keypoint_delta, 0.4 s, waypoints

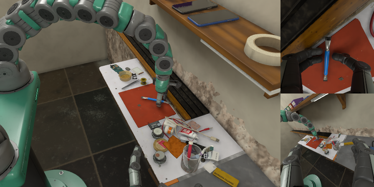R 52 459 272, 41 30 86, 82 28 -49, 126, tips 0 -75 146, 12 74 147, -12 74 147. L 95 757 811, 0 100 0, -29 0 -96, 21, tips 0 20 130, 12 -19 131, -12 -19 131. Camera 761, 0 65 76, 100 0 0

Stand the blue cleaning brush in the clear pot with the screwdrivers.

R500500500 L500501500504500514495500486t500493499i500508499m500510499
